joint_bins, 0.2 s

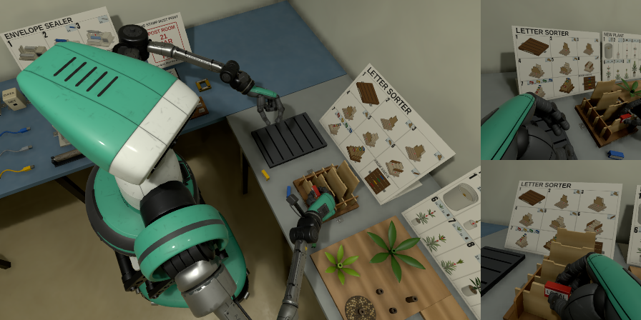R joints 23 67 -46 119 15 -21 88, 489 -154 81, 24 59 -77, 97 -7 25, 2, tips 23 43 121, 22 63 126, 0 56 125, -11 43 56, -22 41 51. L joints 79 74 -84 121 90 -26 47, 469 115 194, -11 -70 -70, -99 16 -1, 19, tips 15 -30 124, 24 -64 125, 6 -64 126, -10 -41 66, -21 -39 59. Torso joints 244. Base. Camera 86 -406 1058, 21 44 -87, 89 -46 -2

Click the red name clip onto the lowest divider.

133 132 125 132 131 126 130 0 128 128 128 128 128 128 128 128 128 128 128 128 128 128 128 127 128 128 128 128 129 128 50 128 128 128 128 128 128 128 128 128 128 128 128 128 128 128 129 128 128 128
